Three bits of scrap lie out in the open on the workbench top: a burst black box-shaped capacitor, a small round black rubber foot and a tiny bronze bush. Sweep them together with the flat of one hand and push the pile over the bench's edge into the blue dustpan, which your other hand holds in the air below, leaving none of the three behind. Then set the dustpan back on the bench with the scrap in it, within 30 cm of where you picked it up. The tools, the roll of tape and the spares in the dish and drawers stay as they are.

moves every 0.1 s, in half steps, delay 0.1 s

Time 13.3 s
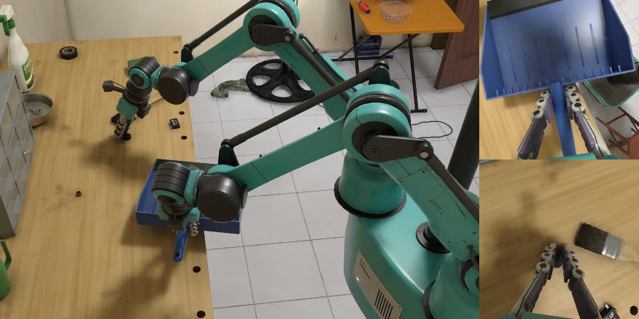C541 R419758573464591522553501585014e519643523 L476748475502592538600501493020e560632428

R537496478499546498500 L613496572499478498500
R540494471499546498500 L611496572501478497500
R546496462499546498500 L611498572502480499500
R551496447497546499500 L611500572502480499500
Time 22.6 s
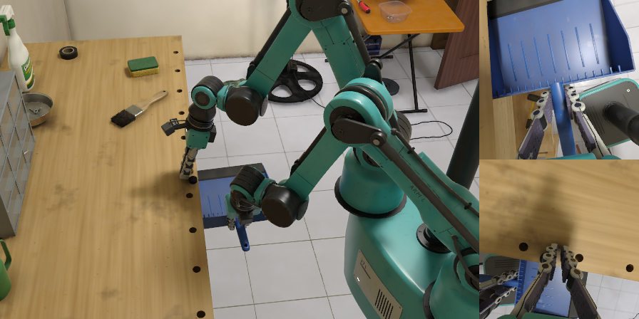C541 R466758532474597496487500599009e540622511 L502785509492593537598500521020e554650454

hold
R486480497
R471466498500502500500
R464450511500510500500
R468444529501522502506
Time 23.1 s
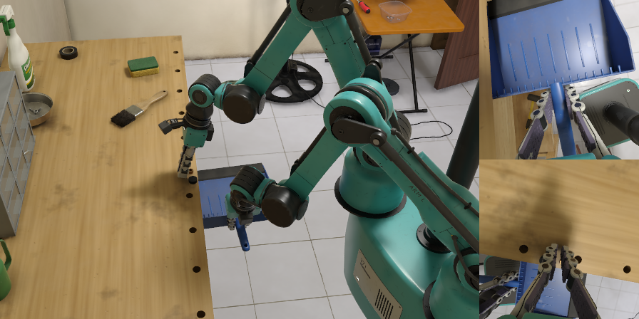C541 R463755532475597496487500599009e542621510 L502785509492593537598500521020e554650454

R477452547501534502500
R487470558501542502500
R492484565501546502500
R493492569501546502500
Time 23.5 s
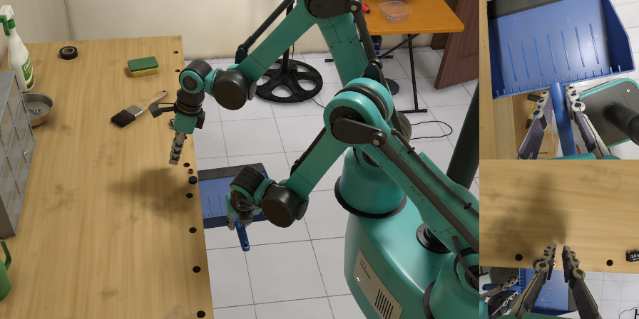C541 R459748540474597501507500600015e544620511 L502785509492593537598500521020e554650454

R495492568501546502500
R495494568501546502500
R497494567503546501500
R495494568503546501500
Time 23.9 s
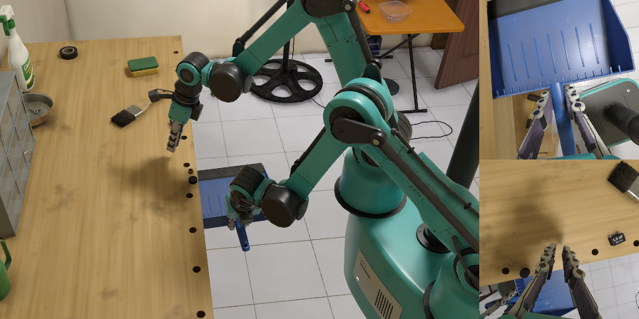C541 R458748552475596508533501594015e542622513 L502785509492593537598500521020e554650454

R495492570503548501500
R495492570501548502500
R497492567501546502500
R497494567501546502500
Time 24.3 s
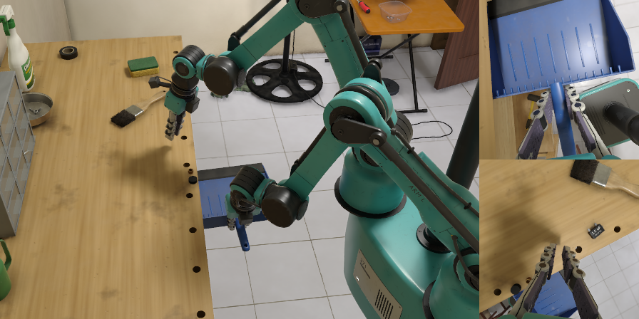C541 R456747564478596515558500581015e540624517 L502785509492593537598500521020e554650454

R497494567503546501500
R495494568503546501500
R495492568503546501500
R497492567500546500500
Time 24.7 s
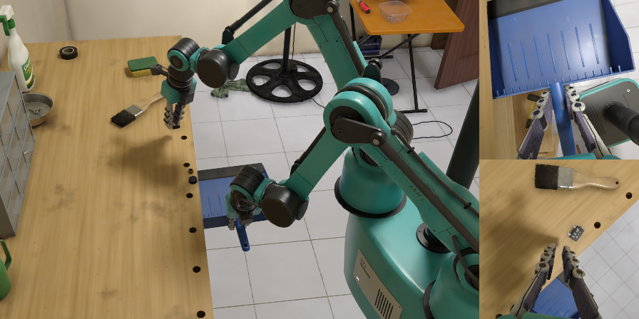C541 R455747575483596521578500563015e537627520 L502785509492593537598500521020e554650454

R497494567500546500500
R497498567503546501500
R495506568503546501500
R493514564503546501500
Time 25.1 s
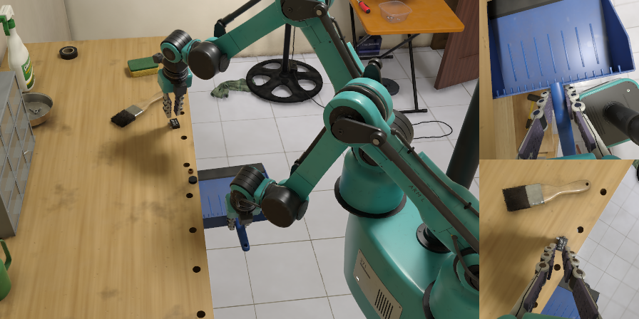C541 R454747587489596525592500539015e534631525 L502785510492593537598500521020e554650454

R493524558502542499500
R494526549502534499500
R496520531501522502500
hold
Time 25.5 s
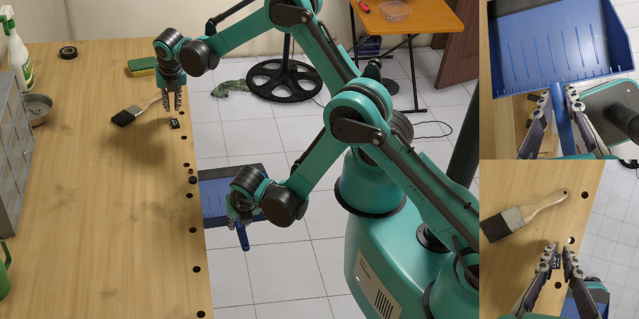C541 R452752597496596528599500517015e529637530 L502785510492593537598500521020e554650454

hold
hold
hold
hold
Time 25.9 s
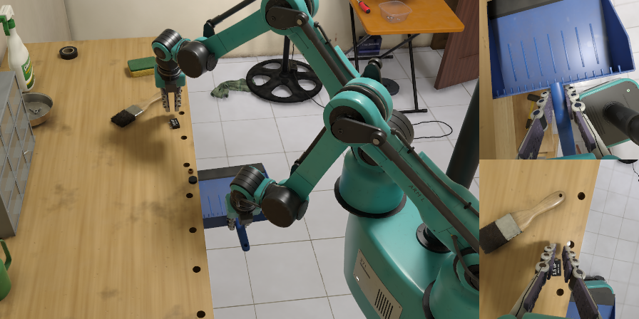C541 R452753598495596528599501514015e528638530 L502785509492593537598500521020e554650454

R503512497
R502528493
R502530482500498500500
R505520473
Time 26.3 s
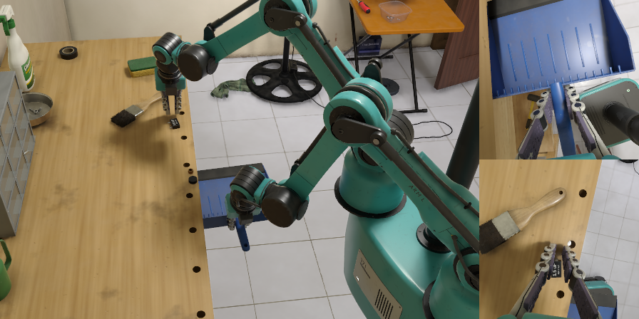C541 R452756597495596528599501514015e527639531 L502785510492593537598500521020e554650454

R507506461
R510498452
R513496436
R514496421
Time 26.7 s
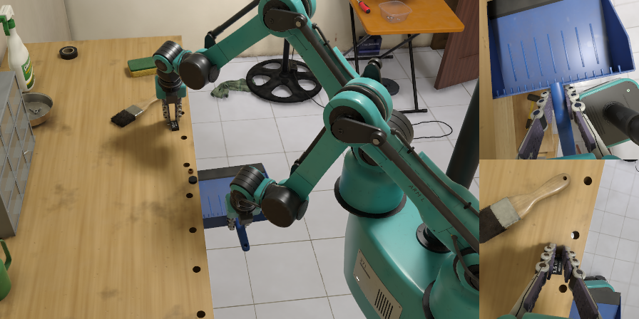C541 R453758589495596528599501515015e527637528 L502785509492593537598500521020e554650454

R515496407
R517496400
R518498396
R517496394
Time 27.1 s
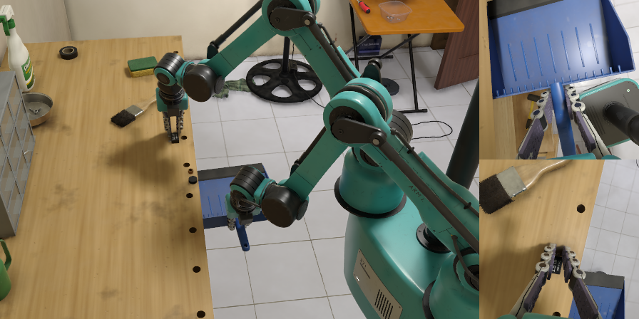C541 R456758573495596528599501515015e529633520 L502785509492593537598500521020e554650454

R517496394
R517498394
R516498398
R517498405
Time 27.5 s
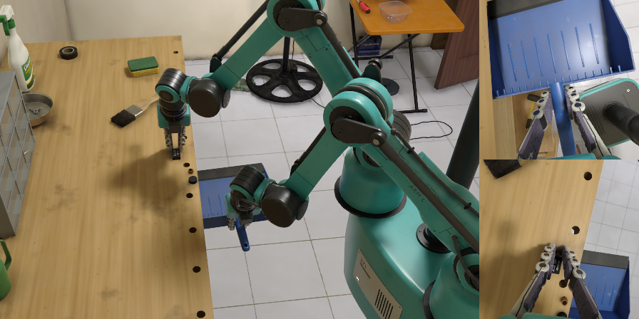C541 R458758555495596528599501515015e530629513 L502785509492593537598500521020e554650454

R514498416
R513496429
R511496443
R509496454
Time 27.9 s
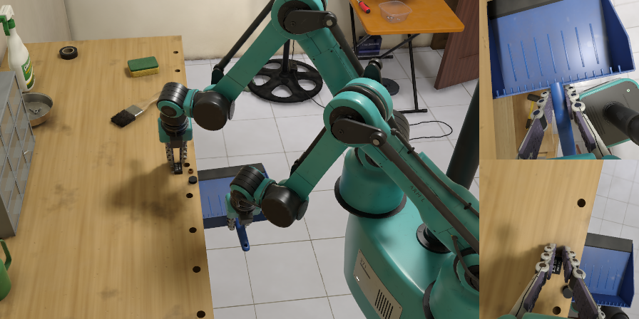C541 R460758542495596528599500515015e531627507 L502785509492593537598500521020e554650454

R506496470
hold
hold
hold
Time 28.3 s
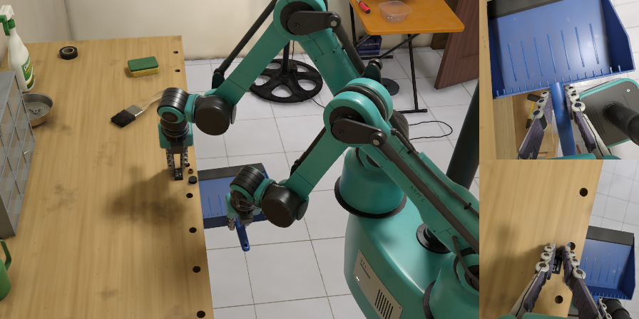C541 R461758539495596528599500515015e532627506 L502785510492593537598500521020e554650454

R498486507500492500500
R492474513500484500500
R488466513500472500500
R487468505500462500500
R488474496500456500500
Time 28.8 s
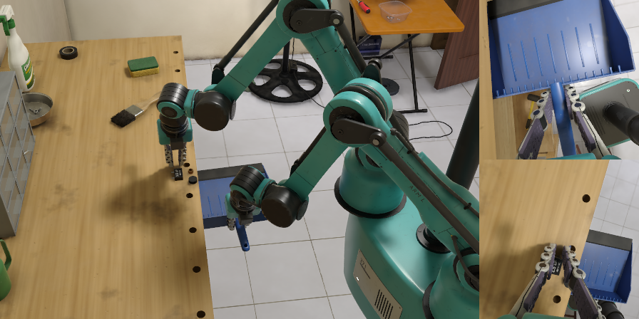C541 R459754541493596527597500525015e535625506 L502785509492593537598500521020e554650454

R490482491503454501500
R493488488503454501500
R495494485503454501500
R494496483501454502500
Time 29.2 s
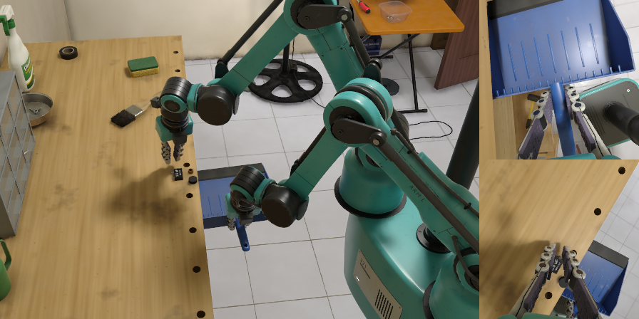C541 R457752539486596525587500550015e537623506 L502785509492593537598500521020e554650454

R494496483501454502500
R496496482501454502500
R496496482503454501500
R496496482503454501500
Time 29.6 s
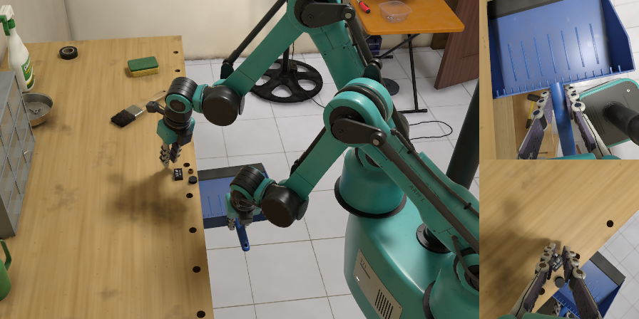C541 R456752537479596521570500572015e539622505 L502785510492593537598500521020e554650454

R496496482501454502500
R496496482501454502500
R496498484501454502500
R496498484501454502500
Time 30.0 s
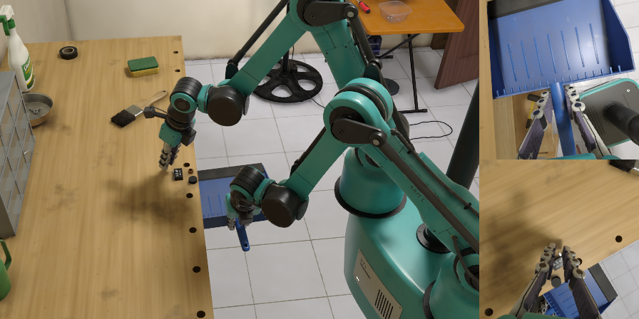C541 R455752534473595515548500588015e540622506 L502785509492593537598500521020e554650454

R498498484501454502500
R500500483501454502500
R501502485500454500500
R503502484500454500500
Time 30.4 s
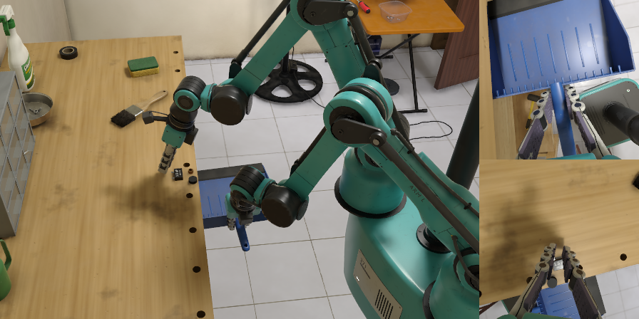C541 R454752531469595507522500598015e540622507 L502785509492593537598500521020e554650454

R503504486500456500500
R503504486500456500500
R503502486500460500500
R503500490500472500500
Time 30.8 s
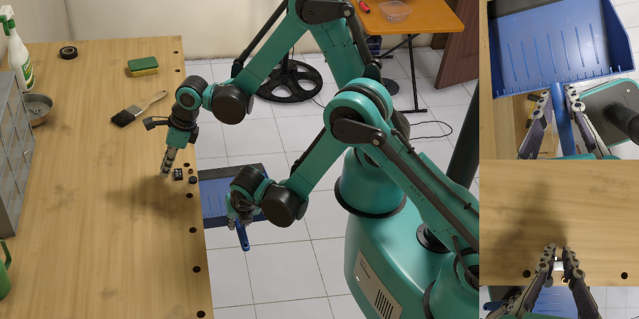C541 R454754529468595499496500600015e539623508 L502785509492593537598500521020e554650454

hold
hold
R504496499500498500500
hold
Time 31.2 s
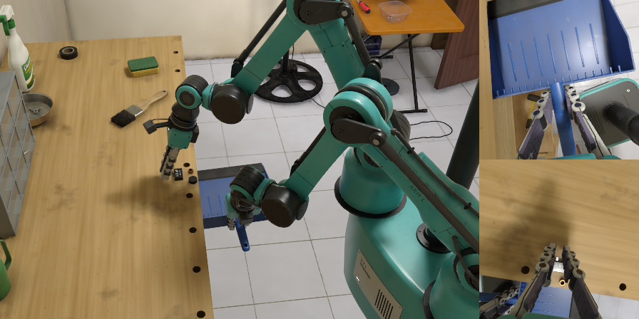C541 R454754528469595496487500599015e539623509 L502785509492593537598500521020e554650454

hold
hold
R506506500
R513518500499500498500
R522520501500500494500
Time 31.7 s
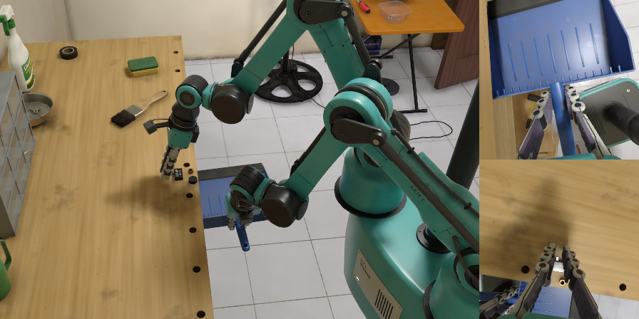C541 R455755528469595496486500599015e538623509 L502785509492593537598500521020e554650454

R531516504501500491500
R544506505502500489500
R558502507503500484500
R576498509503500480500
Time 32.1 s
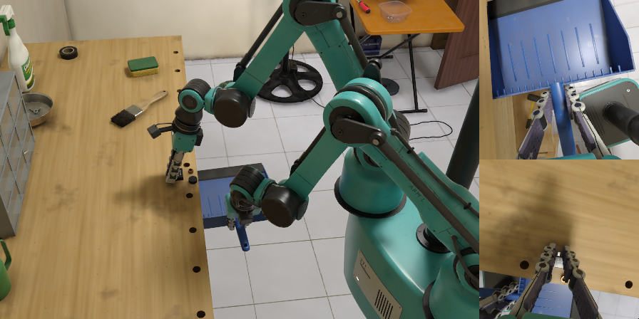C541 R460758529474596496486500599015e538623510 L502785510492593537598500521020e554650454

R587498511504500475500
R589498510502500476500
R580498509503500480500
R553498506502500487500
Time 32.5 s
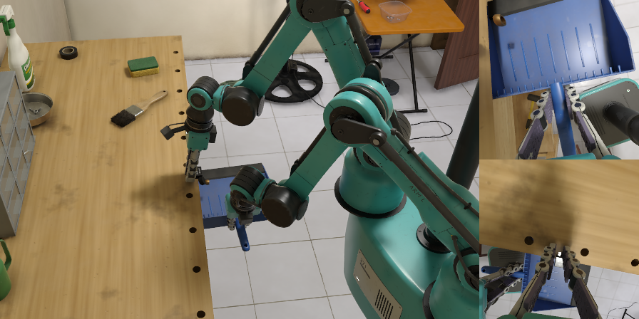C541 R474758531487599498486500599015e542621510 L502785509492593537598500521020e554650454

R529496502
hold
R504496499
hold
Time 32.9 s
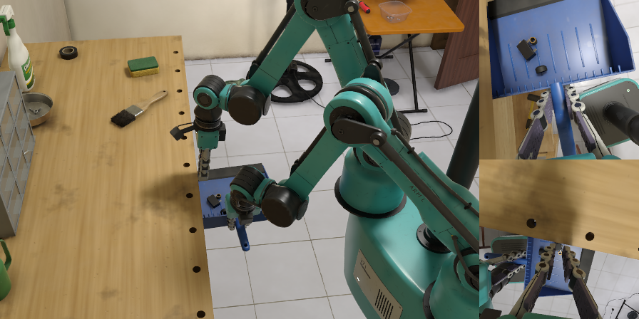C541 R479758531491600499486500599015e542621510 L502785509492593537598500521020e554650454

hold
R486482497 L524496496
R467462497 L548496491
R452438513501500502500 L571492489
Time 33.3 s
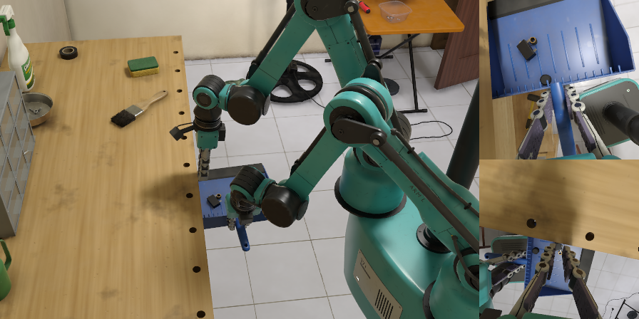C541 R477757531491600499486500599015e543620509 L504785509492593537598500521020e555649454

R445424537500500506540 L578482487
R439430567498500513540 L567454484
R433446592498500518540 L548422485
R428460607499500520534 L528396483
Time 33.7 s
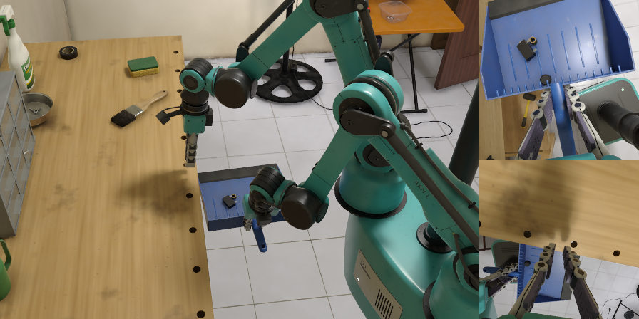C541 R467746538487599498486500599038e546619510 L515781507492593537598501521020e561642453

R426468612499500520500 L513382483
R428468613499500520500 L503376480
R428468613499500520500 L492376477
R429468615499500522500 L466392470
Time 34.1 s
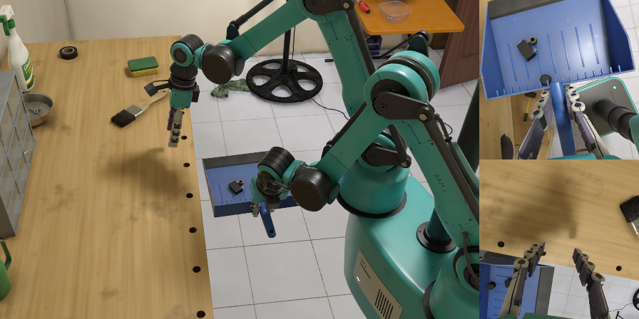C541 R454741557477597496486501599060e542623518 L517762504493593536598500520020e573627443

R428470613499500522500 L435414462501502502500
R428470613499502522500 L403446456
R433472607499502520500 L386472454501502502500
R443474591500500517500 L377488453501502502500
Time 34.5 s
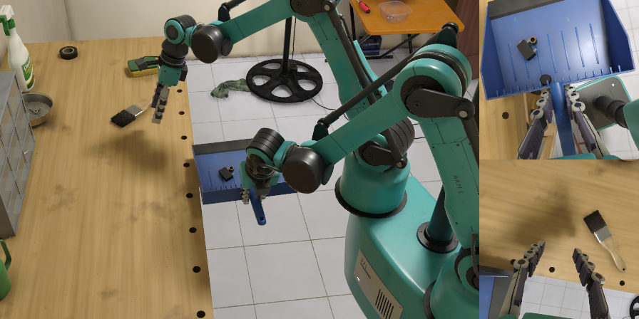C541 R442736576466594495486500599060e538629527 L506749498493593536598500519020e574624436

R459480568498500513500 L374494452501504502500
R476486540 L373496450
L376496451501502502500
R499494504 L376496451501502502500
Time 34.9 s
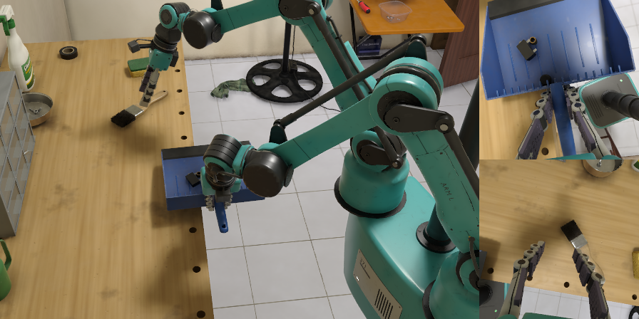C541 R434734587460592494486501599060e535633531 L484748490494593536599500517020e563631434

L376496451
L374496452499504503500
L375498454
L377500455499504503500
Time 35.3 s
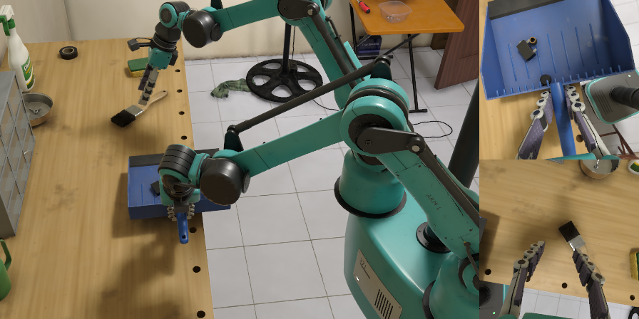C541 R434734588460591494486500599060e535633531 L462748482495593536599500515020e551641431

L386506456498502501500
L415522465494502500500
L448540479492500501500
L477542489490500502500
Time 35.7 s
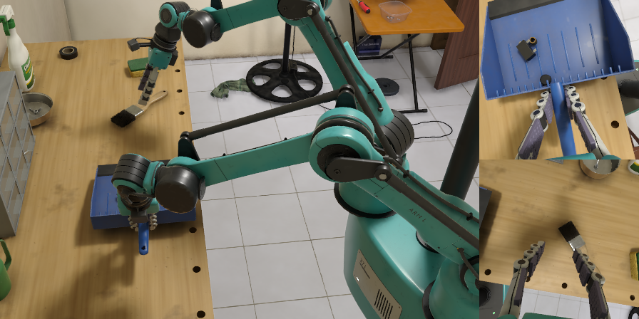C541 R434734587460591494486500599060e536633531 L444751475496594534599499513020e541653430

L494534496
L501518497496500501500
L504506499498500501500
hold
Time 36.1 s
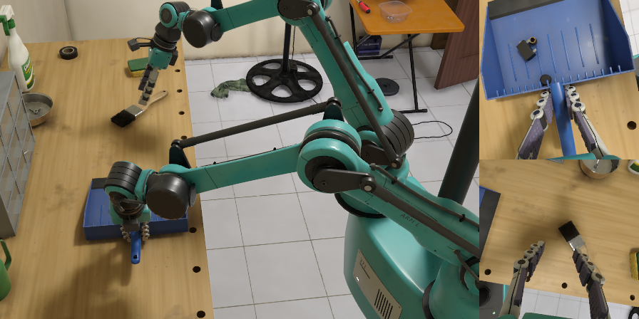C541 R434734588460591494486500599060e536633531 L442757474496595530599500513020e540657431

L502498499
hold
hold
L502496499
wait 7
L502496499500500500540
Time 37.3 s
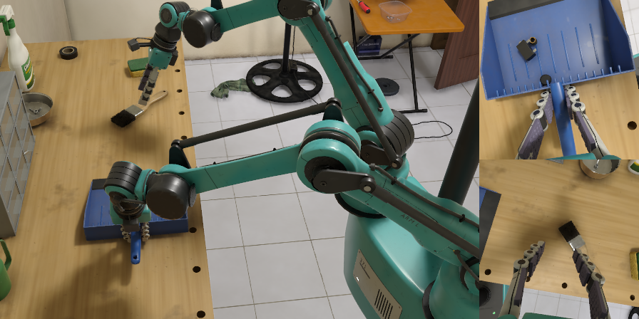C541 R434734588460591494486500599060e536633531 L442757474496596529599500513020e540657431

hold
hold
hold
hold
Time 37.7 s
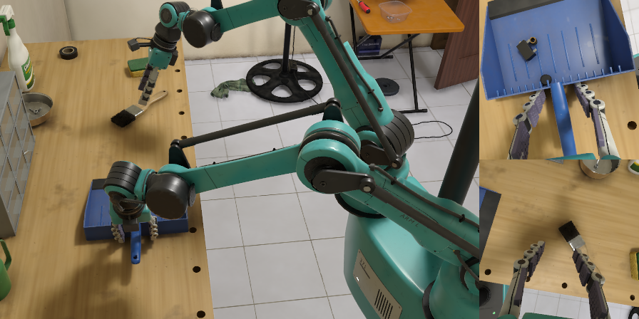C541 R434734587460591494486500599060e536633531 L442757474496596529599500513060e540657431

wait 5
L503492497
L505472490503500501500
L505446479504500501500
L507414466507500502500
L508390459509500501500
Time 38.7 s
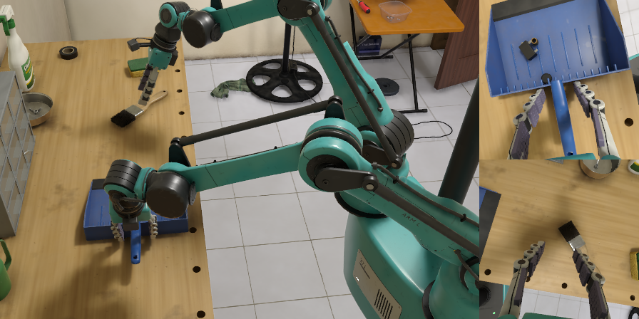C541 R434734588460591494486500599060e536633531 L442752472496595531599500513060e542652429

L509376454511500502500
L509378454511500502500
L509396461511500500500
L506422470509500501500
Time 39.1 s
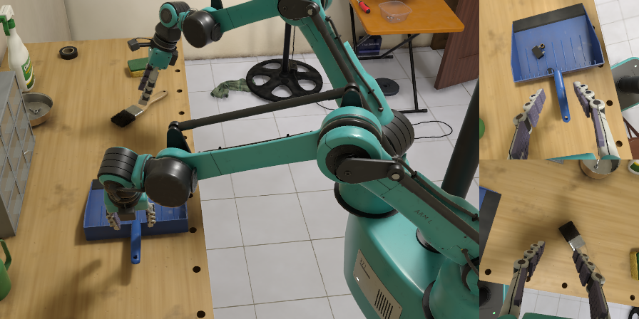C541 R434734587460591494486500599060e536633531 L443732465495593536599500513060e548642423

L505452483
L504476492
hold
hold
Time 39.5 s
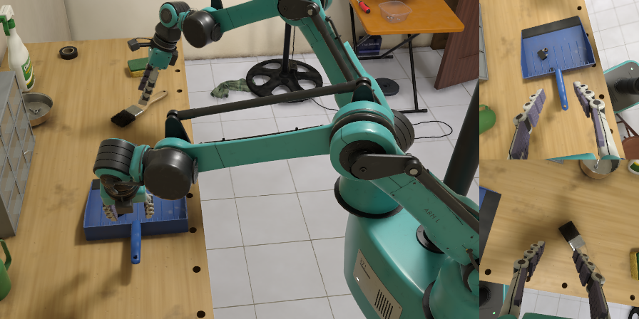C541 R434734588460591494486500599060e535633531 L444725462494592539599500513060e550640422

hold
hold
hold
hold
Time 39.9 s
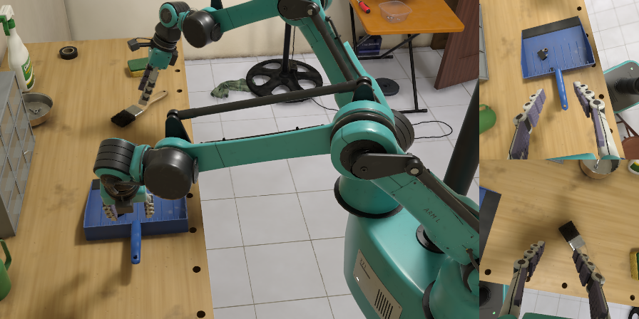C541 R434734587460591494486500599060e535633531 L444725462494592539599500514060e550640422

hold
hold
hold
hold
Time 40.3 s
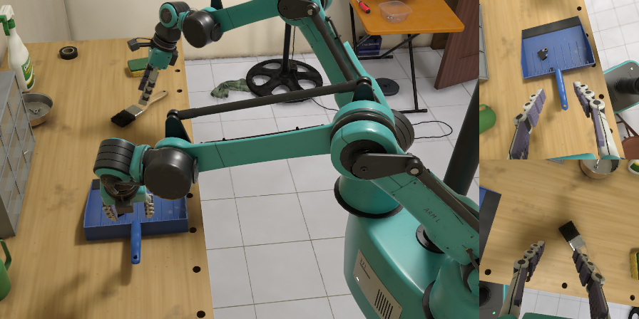C541 R434734587460591494486500599060e535633531 L444725462494592539599500514060e550640422

done
